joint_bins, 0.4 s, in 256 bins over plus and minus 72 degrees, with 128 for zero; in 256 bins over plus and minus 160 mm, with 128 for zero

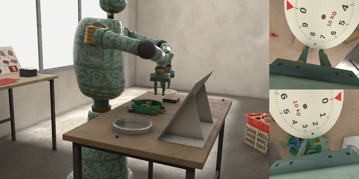R joints 87 20 -102 108 105 -97 32, 388 -47 95, 0 -4 -100, 100 -4 1, 35. L joints 80 38 -95 116 104 -103 22, 392 143 94, -1 5 -100, -100 0 1, 34. Torso joints 345. Base. Camera 656 -1664 458, -25 95 -21, 97 26 2

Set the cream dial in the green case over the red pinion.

129 152 123 154 120 130 137 80 130 107 125 124 129 126 139 80 128 128 128 128
